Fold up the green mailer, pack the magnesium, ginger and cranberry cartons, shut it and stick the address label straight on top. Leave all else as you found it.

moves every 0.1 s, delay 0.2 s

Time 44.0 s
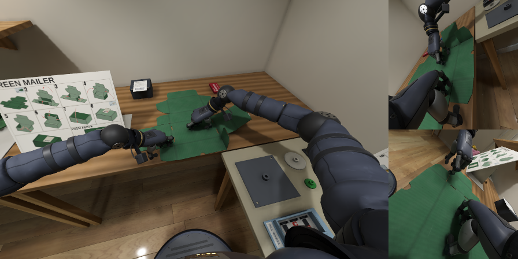C547 R504630368498600508401499485032t515514608i516579608m506544575r490540566l479539559e586575319 L465626333506600507429509430032t516485608i516421609m506456574r490460566l478461560e378576269 E489547

Ri499502503
L500503502
L500509502
Rt501499503 L500514502
Ri499503504 L501511503
L502506503
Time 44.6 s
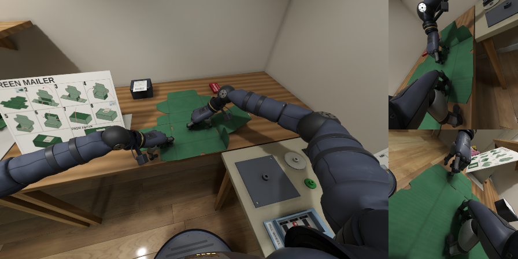C547 R504630368498600508401499485032t515514608i516578608m506544575r490540566l479539559e586575319 L465628333506600507429509430032t516485608i516421609m506456574r490460566l478461560e378576269 E489547

L504503503
Ri499504503 L506503503
L507502504
Rt502500503i499505503 L506502504
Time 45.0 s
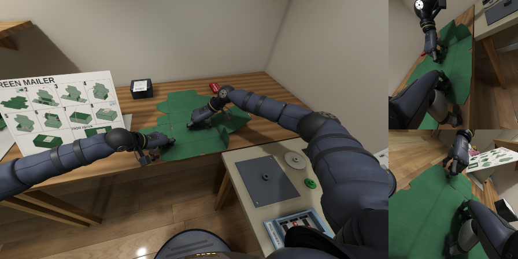C547 R504630368498600508401499485032t515514608i516578609m506544575r490540566l479539559e586575319 L466630333506600507429509430032t515485608i516421609m506456574r490460566l478461560e379578270 E489547

hold
hold
Rt502500502i499506503 L503501503t503498500
L503499503
L504494504t503497500
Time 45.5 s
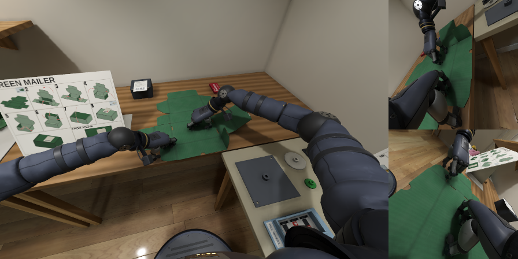C547 R504630368498600508401499485032t515514608i516578609m506544575r490540566l479539559e587575319 L468630334505600507429508430034t514487608i516421609m506456574r490460566l478461560e380578272 E489547

Ri499507502 L505489504
L507486504t504496498e501492505
L508485504t504495498e503491507
R501517500i499507503 L510485504t504494497e504492508
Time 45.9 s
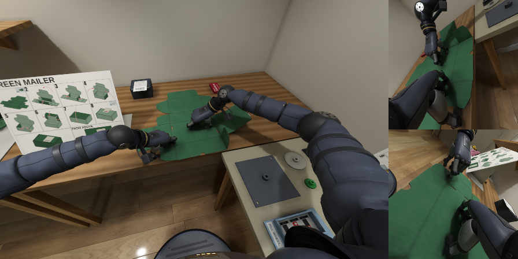C547 R505630368498600508401499485032t515514608i516578609m506544575r490540566l479539559e587575319 L468627334506600506429509430035t514488610i516421609m506456574r490460566l478461560e381577272 E489547

L512486505
L514489505t504494497
L514492505t504494498
L512495505
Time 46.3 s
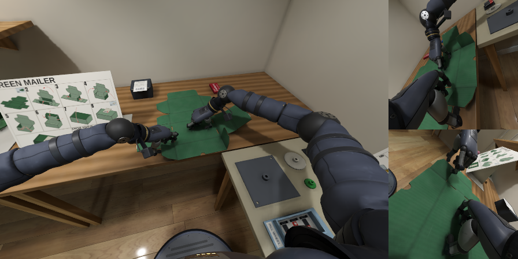C547 R505630368498600508401499485032t515515608i516579608m506544575r490540566l479539559e587575319 L470621335505600507429509430034t515487608i516421609m506456574r490460566l478461560e381574275 E489547

Ri499508504 L508498505
L493503501
L478509497t502500501
Rt502499503 L475522496t499502501
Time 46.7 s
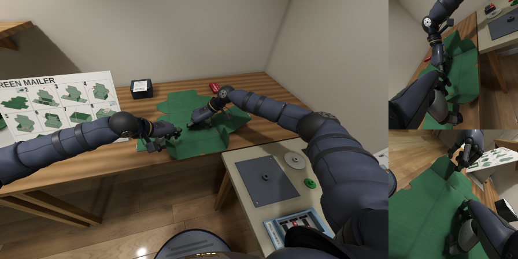C547 R504630368498600508401499485032t515515608i516579608m506544575r490540566l479539559e586575319 L474616335506600507429509430029t517483606i516421609m506456574r490460566l478461560e383572278 E489547

L482534498t497503501
L494533501t497503501
L503523504
Ri498508503 L512512505
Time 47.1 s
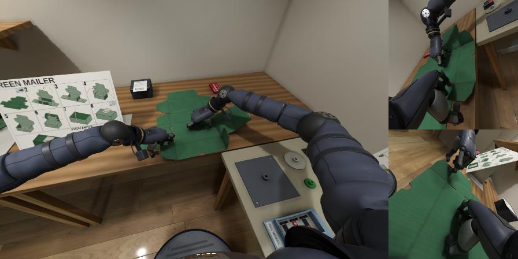C547 R504630368498600508401499485031t515515608i516579609m506544575r490540566l479539559e586575319 L466625333506600507429509430030t517483607i516421609m506456574r490460566l478461560e378575270 E489547

Rt502498503 L518503507
L517496507
Rt503498503 L511490506
L508481505502500498500e501492505
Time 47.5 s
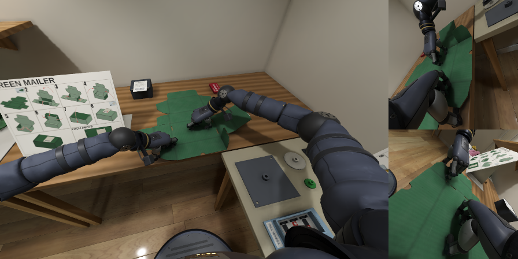C547 R504630368498600508401499485031t515515608i516579609m506544575r490540566l479539559e586575319 L470630334506600507429509430032t515486608i516421609m506456574r490460566l478461560e382579273 E489547

L511473505504500495500e500491504
L517474507505500494500e504496506
L524480508505500494500e510501510
L529488509504500495500
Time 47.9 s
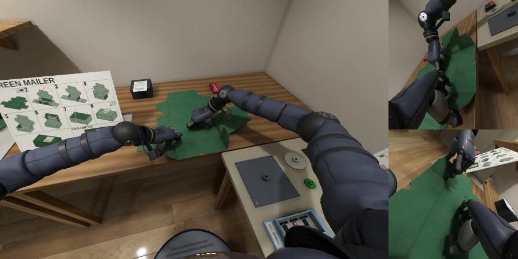C547 R504630368498600508401499484031t516515608i516579609m506544575r490540566l479539559e586575319 L475622336509599510430514430032t515486608i516421609m506456574r490460566l478461560e383577275 E489547

Ri499509503 L531495510503500496500
L530505510502500498500
Rt503497502 L527514510
Ri498509503 L522520508498500502500
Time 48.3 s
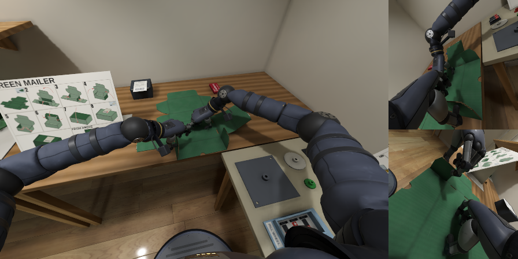C547 R504630368498600508401499484031t516515608i516579609m506544575r490540566l479539559e586575319 L487615339517597516431523432032t515486608i516421609m506456574r490460566l478461560e389579281 E489547

L517523507495500505500
L510525505494500506500
Ri498509504 L504523504495500505500t501500500
L501515503497500503500
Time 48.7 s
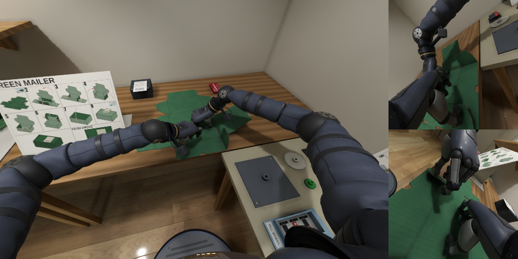C547 R504630368498600508401499484032t516515608i516579609m506544575r490540566l479539559e586575319 L497622341514598514430519431032t515486608i516421609m506456574r490460566l478461560e399583287 E489547

hold
Ri498510504
hold
L498504502499500500500t501497500i501504499
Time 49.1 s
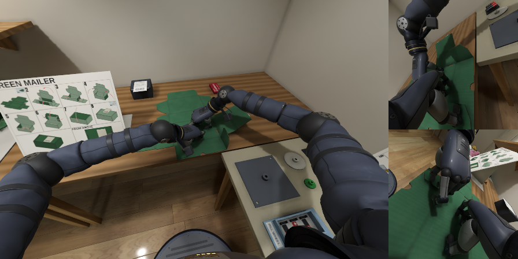C547 R504630368497600508401499484032t516515608i516579609m506544575r490540566l479539559e586575319 L498628342508599509429513430032t516485607i516421609m506456574r490460566l478461560e403584289 E489547

L492496500498500501500t501495499i501505499
L486486497498500502500
L481481494502504505500t500495500i500505500e484480498
Rt502497502 L479483492507509507500t500497500i500505500
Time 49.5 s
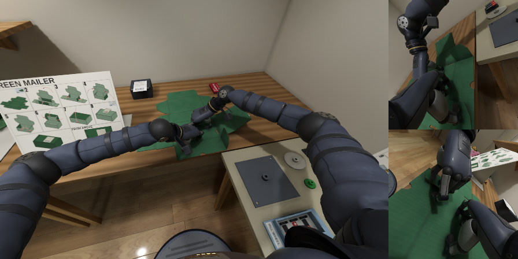C547 R504630368497600508401498484032t516515608i516579609m506544575r490540566l479539559e586575319 L496626341507599507429510430026t516481607i516425608m506456574r490460566l478461560e402583289 E489547

L477489492509511508500i500505500
Ri498511504 L476494492510511508500t501498500i501505500
L480498493510511507500i501505500
L487500494510511507500t501497500i501505500
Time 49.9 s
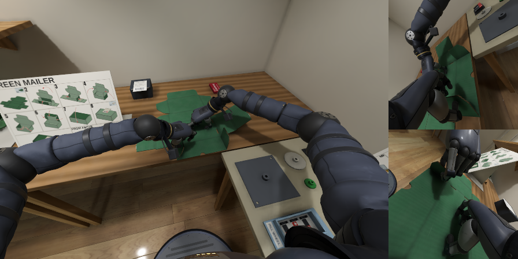C547 R504630368497600508401498484032t516515608i516579609m506544575r490540566l479539559e586575319 L486619337498598518420509441019t517478607i517431608m506456574r490460566l478461560e394575287 E489547

L493501496510510506500t500496500i500505500
L496501498511510506500t500496500i500505500
L497501498511511505500t500496500i500505500
Rt501497502 L497501498510510504500t500496500i501505500
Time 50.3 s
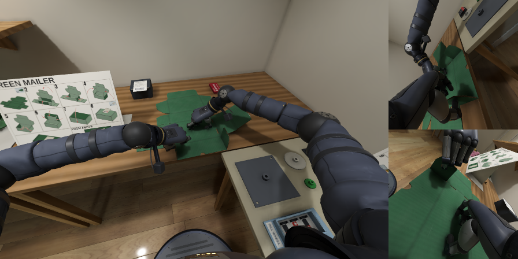C547 R504630368497600508401498484032t516515608i516579609m506544575r490540566l479539559e586575319 L481618334492593535411509456013t517474607i518437608m506456574r490460566l478461560e388573282 E489547

L497501500506506502500t500496500i501505500
Ri498512504 L497502501502502501500t500496500i500506500
L496502502t500496500i500505500
L497502502499500501500t500496499i500505499
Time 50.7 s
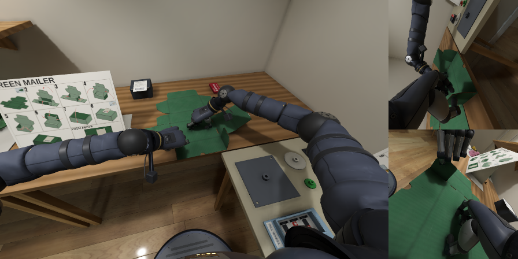C547 R504630368497600508401498484032t515515608i516579609m506544575r490540566l479539559e586575319 L480617333492588547406509468005t517469607i519443608m506456574r490460566l478461560e385573280 E489547

L498501502498500504500t500496499
L499501502497500508500t500496499i500503499
Lt500496500
L499501503498500502500t501497498i501504498
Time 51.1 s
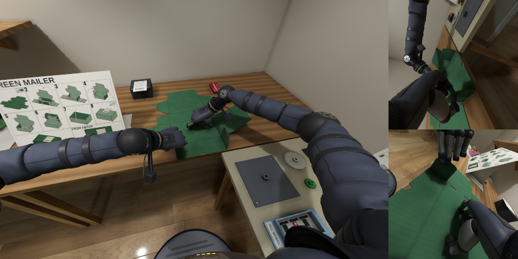C547 R504630368497600508401498484032t515515608i516579609m506544575r490540566l479539559e586575319 L479617333488588546405504468000t517464606i519448608m506456574r490460566l478461560e385572280 E489547

Rt501497502i498512504 L497497508497500500500t502489493i503512492m500500497r500500497l501500498
L496493515496500499500t503481486i505519484e501486504
L495493522495500498500t503479485i505521483m500500497r500500497l501500497
L493495527494500498500t503478484i505522482m500500497r500500497
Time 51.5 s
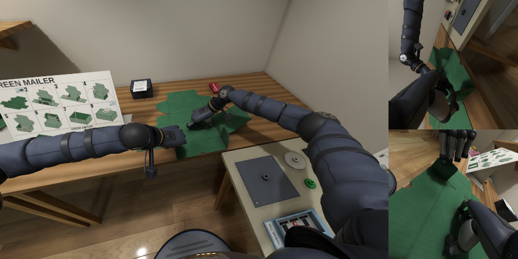C547 R504630368497600508401498484032t515515608i516579609m506544575r490540566l479539559e586575319 L478616334485589543405500468000t517463606i519448608m506456572r490460565l479461559e387569282 E489547

L492497529494499498500m500500497r500500497l501500497
L492500531494499498500m500500497r500500497
Ri498509504 L492506531494499498500m500500497r500500497l500500498
Rt500495502i498508504 L492511530494499498500t505478485m500500497r500499497l500500498
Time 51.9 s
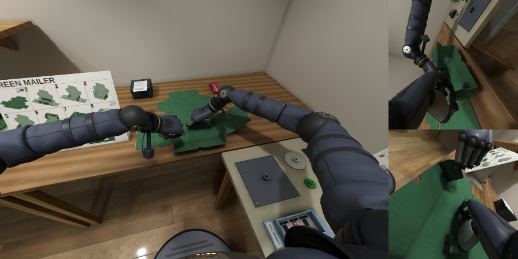C547 R504630369497600508401498485032t516516608i515582609m506544575r490540566l479539559e586575319 L476613344488593535405500468000t516462605i520449608m506456569r490460561l479461555e388564284 E489547

Ri499507504 L493515526494500498500
Rt500495501 L494518523494500499500i505522481m500500497r500499498l500499498
Rt500495501i499507503 L495517518495499499500
Rt500495501i499507503 L496514514496499499500
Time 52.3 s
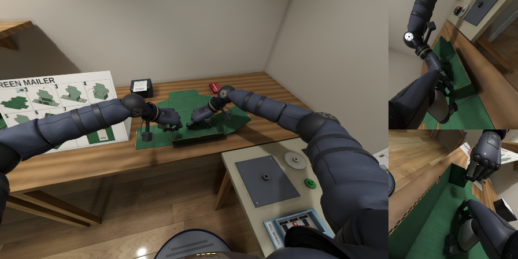C547 R504630368496600508401497485032t515516608i515581609m506544575r490540566l479539559e586575319 L474616354492596527405501469000t515462605i520449608m506456565r490459558l479461553e391564287 E489547

Ri499506503 L498510508m500499499r499499499l500499499
L499507505
Rt500495501
Ri499505503 Lt507478485r500498499l500499500
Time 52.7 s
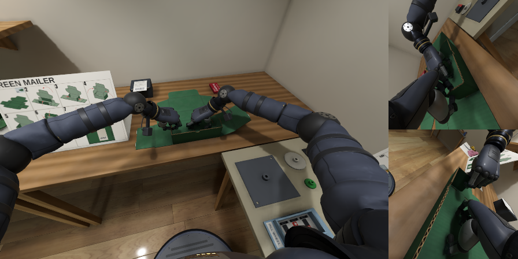C547 R504630368496600508401498485032t515515608i515581609m506544575r490540566l479539559e586575319 L473619358494597522405501468000t515462605i519449608m506456563r490459556l478459551e394567289 E489547

L499505502500500501500
Ri499505503
Ri499505503
Rt500495500
Ri499504502
Lt505483490i504517487
Rt500496500 L498503504500502501500t502494497i501507496
Ri499504503 L497500505501503502500t500501500i500499500
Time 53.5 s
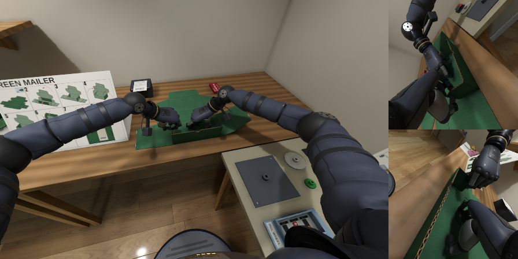C547 R504630368497600508401498485033t515515608i515581609m506544575r490540566l479539559e586575319 L472619358493597523405501468000t516462605i519449608m506455563r490457556l478458551e394567289 E489547

Ri500503503 L499496500502502502500t499502500i500498500e497492499
L501492493503501501500t499503500i500497500
L503491486504500501500t500505501i500496500
L504490484504499501500t500512501i498486500m500501505r500502504l501502503
